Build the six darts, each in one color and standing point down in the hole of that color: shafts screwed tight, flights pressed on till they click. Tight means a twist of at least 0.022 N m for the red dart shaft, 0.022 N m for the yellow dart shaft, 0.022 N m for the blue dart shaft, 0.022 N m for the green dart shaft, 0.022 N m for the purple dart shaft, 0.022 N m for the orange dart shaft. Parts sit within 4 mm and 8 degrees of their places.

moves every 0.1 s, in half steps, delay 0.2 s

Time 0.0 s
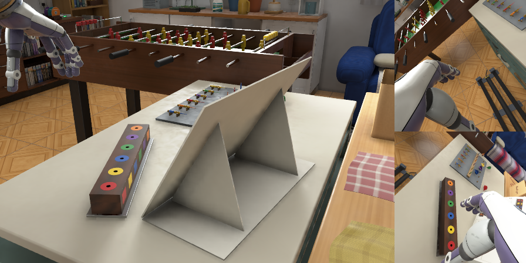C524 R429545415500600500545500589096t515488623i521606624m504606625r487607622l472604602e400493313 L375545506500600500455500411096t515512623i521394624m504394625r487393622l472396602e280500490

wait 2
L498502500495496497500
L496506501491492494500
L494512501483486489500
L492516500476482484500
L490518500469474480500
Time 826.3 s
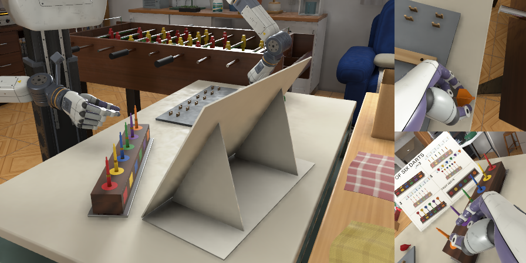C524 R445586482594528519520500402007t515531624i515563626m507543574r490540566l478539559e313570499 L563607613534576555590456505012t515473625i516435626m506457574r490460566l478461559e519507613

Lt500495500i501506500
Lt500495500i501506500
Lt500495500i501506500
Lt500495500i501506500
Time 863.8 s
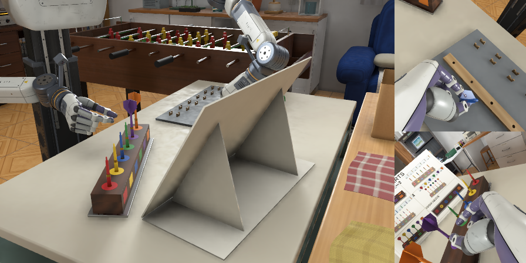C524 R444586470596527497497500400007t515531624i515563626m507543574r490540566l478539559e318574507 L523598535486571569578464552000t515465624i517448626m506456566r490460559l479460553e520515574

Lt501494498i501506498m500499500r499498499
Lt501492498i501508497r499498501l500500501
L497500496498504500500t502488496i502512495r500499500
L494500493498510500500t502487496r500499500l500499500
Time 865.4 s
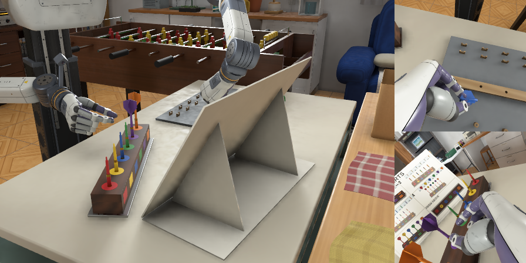C524 R444586470596527497497500400007t515531624i515563626m507543574r490540566l478539559e318574507 L515594524526578557595469498000t515465624i517448625m506455563r490457557l478458551e519512563

L481494477494538501500
L481492479494538501500
L479492480494538501500
L479492480494540501500
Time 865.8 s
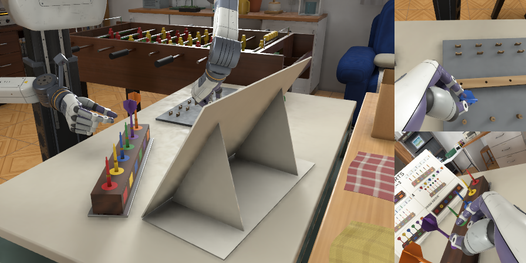C524 R444586470596527497497500400007t515531624i515563626m507543574r490540566l478539559e318574507 L512593519540580545591469473000t515465624i517448625m506455563r490457557l478458551e518511558

L481494477494540501500
L481494477495538503500
L481494479496538503500
L484494481496538503500
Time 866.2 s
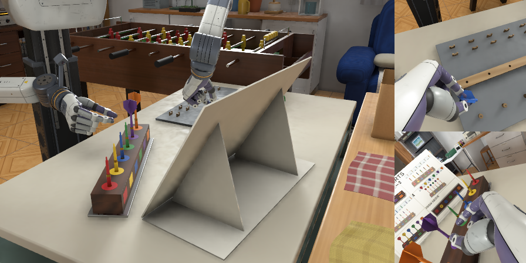C524 R444586470596527497497500400007t515531624i515563626m507543574r490540566l478539559e318574507 L509592514549582530582468453000t515465624i517448625m506455563r490457557l478458551e516509555

L483492479497540505500
L483492479499540506500e491488477
L483492479499538506500e491488477
L483494479499538506500e492488479
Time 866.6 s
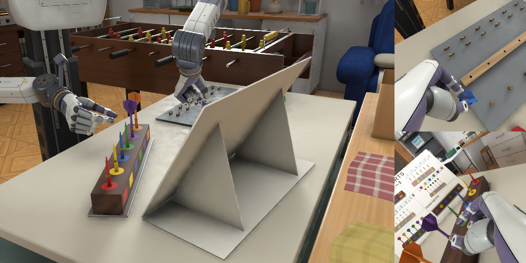C524 R444586470596527497497500400007t515531624i515563626m507543574r490540566l478539559e318574507 L505590509553584511564469430000t515465624i517448625m506455563r490457557l478458551e515507551

L483494479499538506500
L483492479499538506500
L483492479499540506500
L485494479499540506500
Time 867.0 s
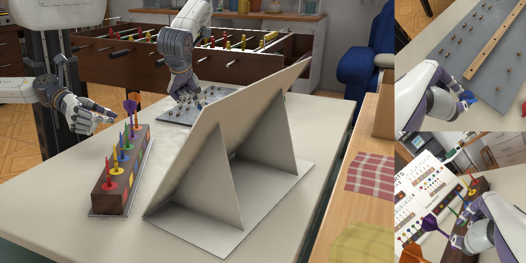C524 R444586470596527497497500400007t515531624i515563626m507543574r490540566l478539559e318574507 L501589504550586497544471415000t515465624i517448625m506455563r490457557l478458551e514505547

L485494477499540506500
L485494479499538506500
L485492479499538504500
L485494479499538504500
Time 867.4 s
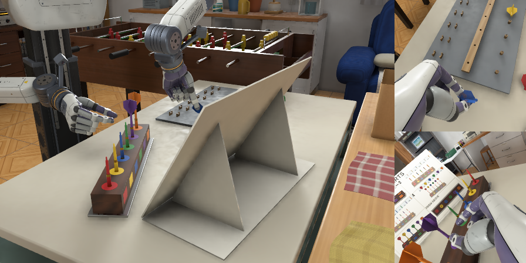C524 R444586470596527497497500400007t515531624i515563626m507543574r490540566l478539559e318574507 L498588499543588483519472406000t515465624i517448625m506455563r490457557l478458551e513503545

L485494479499538506500
L485494479499540506500
L485492477499540506500
L485492477499538506500
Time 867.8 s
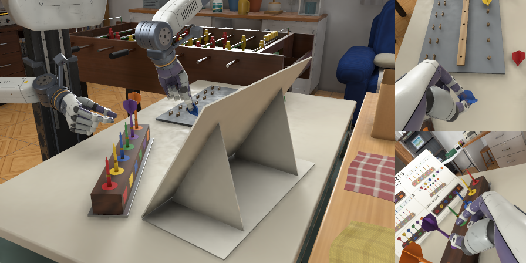C524 R444586470596527497497500400007t515531624i515563626m507543574r490540566l478539559e318574507 L494586494533590471494472404000t515465624i517448625m506455563r490457557l478458551e512501543

L485492477501538506500
L487494476501540504500
L487494476503540504500
L487494476503540504500
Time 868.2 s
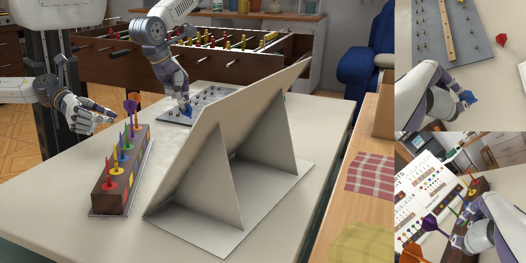C524 R444586470596527497497500400007t515531624i515563626m507543574r490540566l478539559e318574507 L491585489520591464469471409000t515465624i517448625m506455563r490457557l478458551e511499542

L485492477505538503500
L485494475505538503500t502487495i502511496m500500499r500500499l500500499
L485494475504538501500
L486494474504538501500
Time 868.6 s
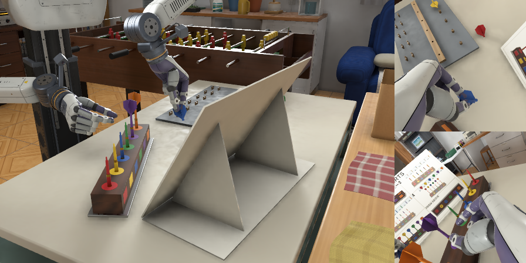C524 R444586470596527497497500400007t515531624i515563626m507543574r490540566l478539559e318574507 L487584483508592462445472421000t515465624i517448625m506455563r490457557l478458551e510497540

L486492474506540501500
L487492476507538503500
L491496486502524502500
hold
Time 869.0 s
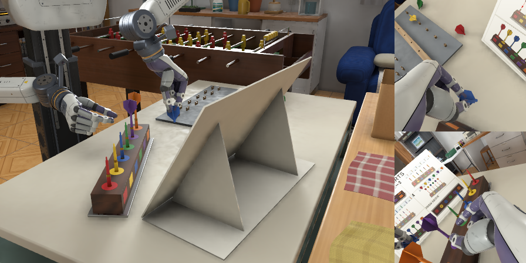C524 R444586470596527497497500400007t515531624i515563626m507543574r490540566l478539559e318574507 L484582478496594466426474438000t515465623i517448626m507455563r490457556l478458551e509495538

hold
hold
hold
L494498489502516502500e494488493
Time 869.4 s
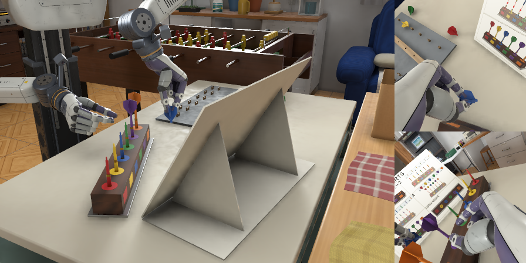C524 R444586470596527497497500400007t515531624i515563626m507543574r490540566l478539559e318574507 L483582477493594466422474443000t515465623i517448626m507455563r490457556l478458551e508494537

L489494478504532501500e492486489
L486492472506538501500e492488489
L485494475507538503500e492494489
L485494475507538503500e492492489
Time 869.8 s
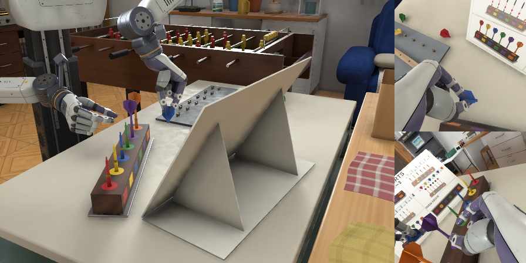C524 R444586470596527497497500400007t515531624i515563626m507543574r490540566l478539559e318574507 L481581474488595470414475455000t515465623i517448626m507455563r490457556l478458551e507493536

L485492475505540503500
L484492473504540501500
L484492473504540501500
L484494473504538501500
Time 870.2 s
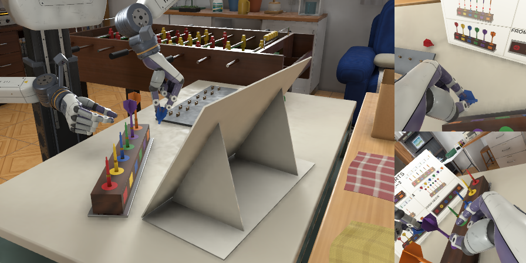C524 R444586470596527497497500400007t515531624i515563626m507543574r490540566l478539559e318573507 L478580469479595479406475479000t515465623i517448626m507455563r490457556l478458551e506491534

L484494473504538501500
L484494473504538501500
L484492473504538499500t503487497
L482492473504540497500
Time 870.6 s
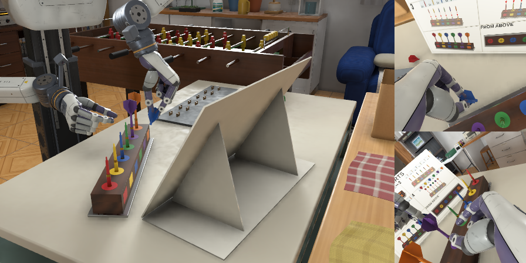C524 R444586470596527497497500400007t515531624i515563626m507543574r490540566l478539559e318573507 L474579464474596489403474505000t515465623i517448626m507455563r490457556l478458551e504490532

L482492473503540495500
L483494475503538495500
L483494475503538495500
L482494473503538495500
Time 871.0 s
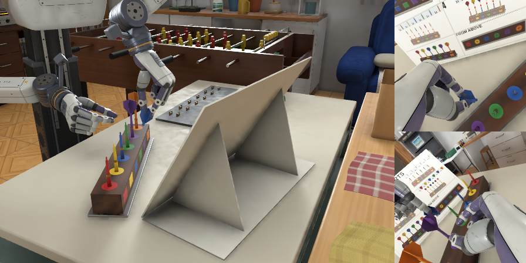C524 R444586470596527497497500400007t515531624i515563626m507543574r490540566l478539559e318573507 L471577459474597499408476531000t515464624i517448626m507455563r490457556l478458551e502489530

L482494473503538495500
L482492473503540495500
L482492473503538495500
L482492473503538495500
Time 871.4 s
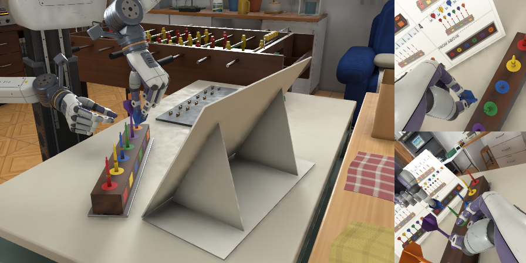C524 R444586470596527497497500400007t515531624i515563626m507543574r490540566l478539559e318573507 L467576454479597508419478555000t515464624i517448626m507455563r490457556l478458551e499488527

L480494473503540495500
L483494475503540495500
L481494475503538495500
L481494475503538495500
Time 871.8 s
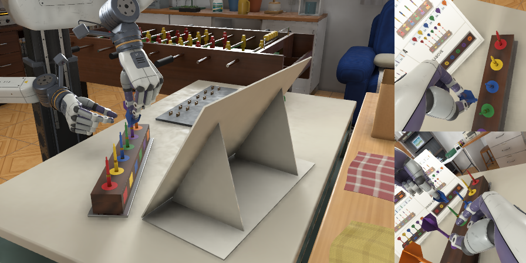C524 R444586470596527497497500400007t515531624i515563626m507543574r490540566l478539559e318573507 L464575448486598516437479575000t515464624i517448626m507455563r490457556l478458551e496488524

L480494473503538495500
L480494473503540495500
L483494475503538495500
L483494477501534496500
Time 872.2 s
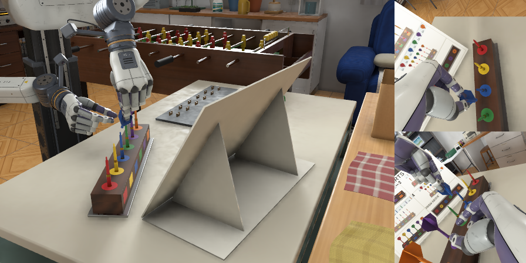C524 R444586470596527497497500400007t515531624i515563626m507543574r490540566l478539559e318573507 L460573443494597522459478589000t515464624i517448626m507455563r490457556l478458551e493488521

L486496480501530496500
L489498488502522498500
L492498491502514498500
L497498496500508500500
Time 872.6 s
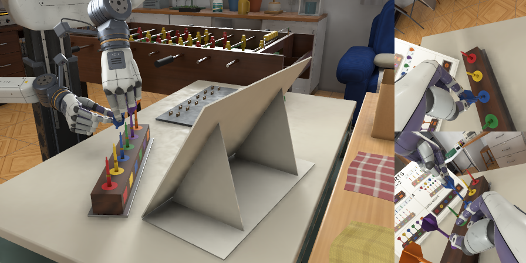C524 R444586470596527497497500400007t515531624i515563626m507543574r490540566l478539559e318573507 L457572439503597524480477595000t515464624i517448626m507455563r490457556l478458551e490489519

hold
hold
L500500500
hold
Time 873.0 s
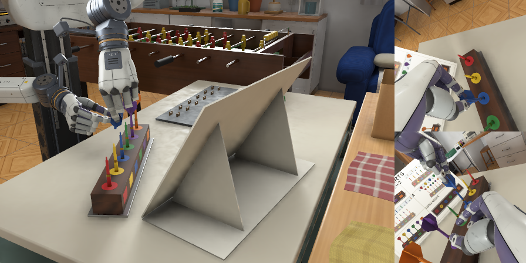C524 R444586470596527497497500400007t515531624i515563626m507543574r490540566l478539559e318573507 L457572438504597524485477596000t515464624i517448626m507455563r490457556l478458551e490490518

L500500500499500496500
L498502502498500492500
L499502504495500487500
L497504507494502483500
L497502505494502483500
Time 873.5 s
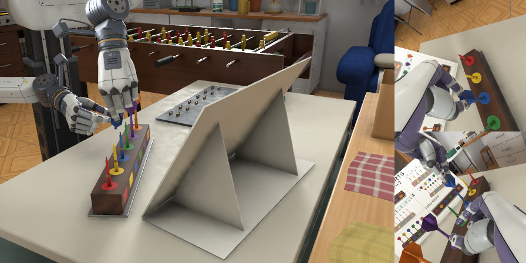C524 R444586470596527497497500400007t515531624i515563626m507543574r490540566l478539559e318573507 L457572438507597523485478596000t515464624i517448626m507455563r490457556l478458551e489489518

L498502502496502489500
L500502502497500495500
hold
hold
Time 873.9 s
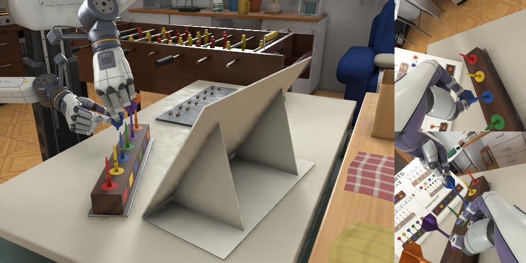C524 R444586470596527497497500400007t515531624i515563626m507543574r490540566l478539559e318573507 L457573439517597519484484597000t515464624i517448626m507455563r490457556l478458551e487487517

hold
L500500500497502496500
L500500500494502493500
L498498502487502488500e507508505
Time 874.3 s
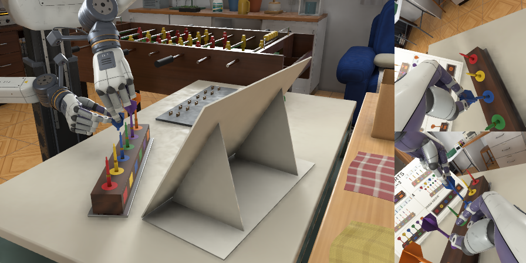C524 R444586470596527497497500400007t515531624i515563626m507543574r490540566l478539559e318573507 L457573439518597519483484597000t515464624i517448626m507455563r490457556l478458551e487487517

L499498504485502487500
L499500504485502489500t503486495i502513495e507512503
L500498500490500492500
L498500500495500495500
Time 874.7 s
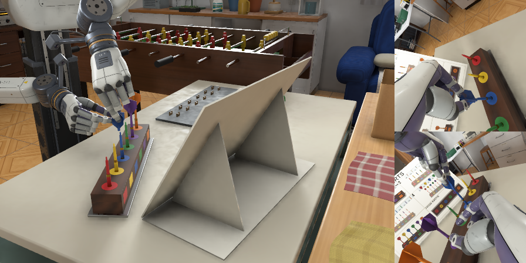C524 R444586470596527497497500400007t515531624i515563626m507543574r490540566l478539559e318574506 L457573439524596512484491598000t515464624i517448626m507455563r490457556l478458551e488487517

hold
hold
hold
L500502500
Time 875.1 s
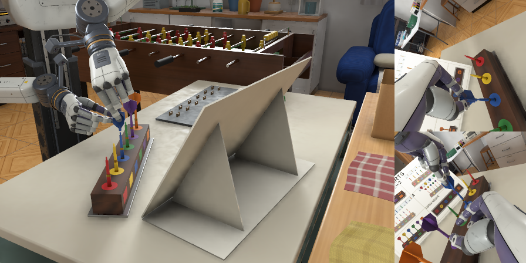C524 R444586470596527497497500400007t515531624i515563626m507543574r490540566l478539559e318574507 L457572439529595506484498599000t515464624i516448626m507455563r490457556l478458551e488488517

L500504500
L500506500
L500506498
L500506498
L500506500
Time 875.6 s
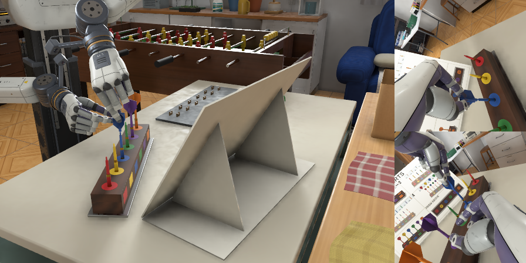C524 R444586470596527497497500400007t515531624i515563626m507543574r490540566l478539559e318574507 L457573439529595506484498599000t515464624i516448626m507455563r490457556l478458551e488488517

L500508502
Lt503484494i503515494
Lt503481492i503518492
Lt504479491i504521491
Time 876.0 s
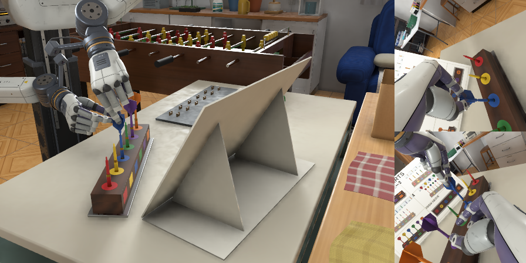C524 R444586470596527497497500400007t515531624i515563626m507543574r490540566l478539559e318574507 L457574439529595506484498599000t515464624i516448626m507455563r490457556l478458551e488489517

Lt504477490i502524489
Lt505475489i503526487
hold
hold
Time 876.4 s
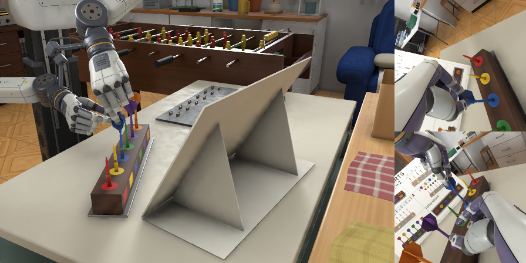C524 R444586470596527497497500400007t515531624i515563626m507543574r490540566l478539559e318574507 L457574439529595506484498599000t514463623i517448626m507455563r490457556l478458551e488489517

L502506500498500500500i505524488
L502508502494500501500
L503512504491500504500
L501516504489500504500
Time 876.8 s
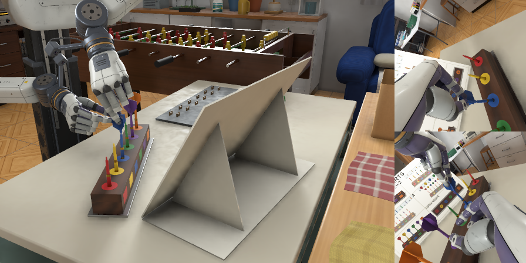C524 R444586470596527497497500400007t515531624i515563626m507543574r490540566l478539559e318574507 L457574439529595506484499599000t514463624i517449625m507455563r490457556l478458551e488489517

L501518504489500504500
L501520506489500504500
L503522505493500504500
L503516504494500501500t508475489
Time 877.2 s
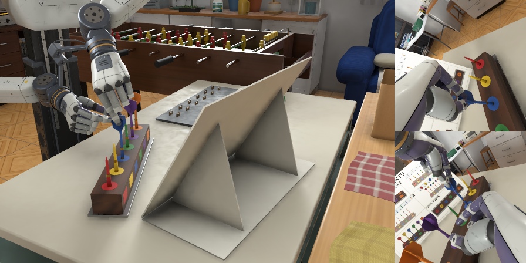C524 R444586471596527497497500400007t515531624i515563626m507543574r490540566l478539559e318574507 L457575439527596499484505599000t513463623i517449625m507455563r490457556l478458551e490490519

L500514502
L500510502
L502504502500500502500
L502500502
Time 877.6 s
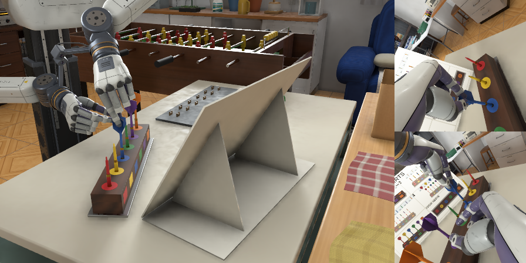C524 R444586471596527497497500400007t515531624i515563626m507543574r490540566l478539559e318574507 L457576440526596493484511598000t513462623i517449625m507455563r490457556l478458551e492492520

L502498500
hold
L500502500
L500504500
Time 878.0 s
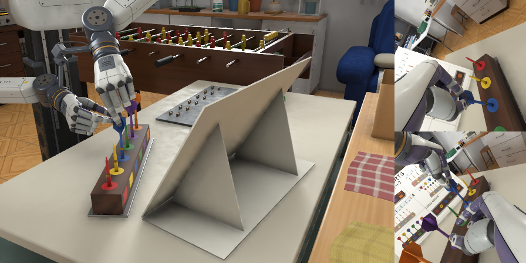C524 R444586470596527498497500400007t515531624i515563626m507543574r490540566l478539559e318574507 L457575440525597494484511598000t514463623i517449625m507455563r490457556l478458551e492492520

hold
L500504500
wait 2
Lt504487495i502513495
Lt500501500i500501500
Lt500502500i500498500
Lt501504500i500496500
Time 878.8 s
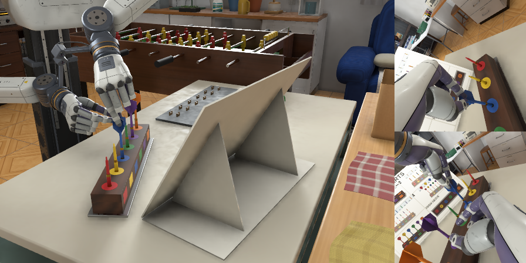C524 R444586470596527497497500400007t515531624i515563626m507543574r490540566l478539559e318574507 L457575440525597493484511598000t514463623i517449625m507455563r490457556l478458551e492492520

Lt501509500i498486499m500501503r500501502l500501501
Lt502522500i498471498m500501507r500503503l501503503
Lt502522500i499473497m500501509r500502506l500501504
Lt501510500i500485499r500501504l501501503
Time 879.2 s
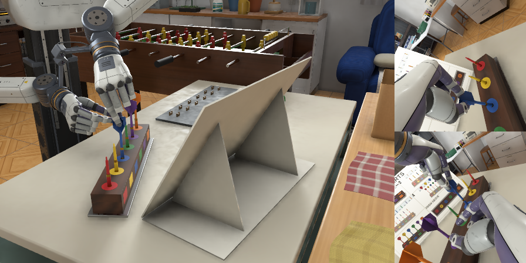C524 R444586470596527497497500400007t515531624i515563626m507543574r490540566l478539559e318574507 L457576440525597494484511598003t514468624i516445626m507455563r490457556l478458551e492492520

Lt500500501i500498501m500500505r500500503l501500506
Lt500496500i500503501r500500502
Lr500500502
Lr500500502
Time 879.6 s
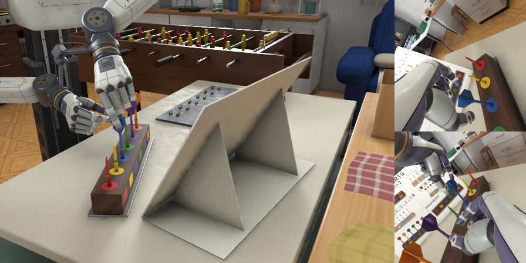C524 R444586470596527497497500400007t515531624i515563626m507543574r490540566l478539559e318574507 L457576440525597494484511598032t515485624i515421625m507457572r490459561l478460555e492492520

Lm500500501r500500502
Lr500500502
Lr500500502
hold
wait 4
